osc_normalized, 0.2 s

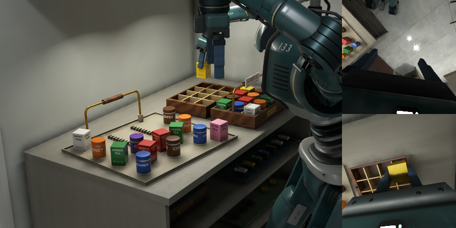R 232 -805 146, 18 -15 -97, -62 -78 0, 43. L 334 269 437, 0 0 -100, 0 100 0, 110. Base. Camera 505 1489 776, -5 -94 -35, -100 7 -3

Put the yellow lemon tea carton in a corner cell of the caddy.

[0.000, -0.002, -0.001, 0.000, 0.000, 0.000, 0.40, 0.000, 0.000, 0.000, 0.000, 0.000, 0.000, -1.00, 0.000, 0.000, 0.000]
